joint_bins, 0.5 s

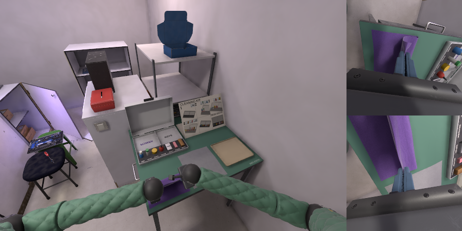R joints 16 43 -54 125 19 -80 140, 553 -141 66, 40 9 -91, 89 19 41, 2. L joints 37 34 -83 123 16 -95 5, 516 37 64, 41 9 -91, 89 19 42, 2. Torso joints 930. Base. Head -10 37. Camera 146 -17 854, 78 -14 -61, -17 -98 0

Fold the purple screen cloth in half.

106 135 122 128 93 155 141 42 116 124 110 123 91 130 141 41 128 128 128 128 128 128
